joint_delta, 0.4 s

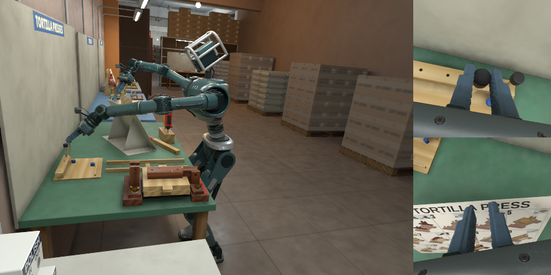R joints 121 52 -106 97 -77 63 12, 561 -212 1136, 48 30 -82, 53 -85 0, 18. L joints 88 22 -104 46 -114 36 46, 780 230 953, 76 2 -66, 3 -100 1, 21. Torso joints 393. Base. Camera 518 1598 1387, -29 -91 -29, -96 28 8

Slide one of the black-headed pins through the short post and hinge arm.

R500500500500499500500500 L500500500500500500500495 B401519502
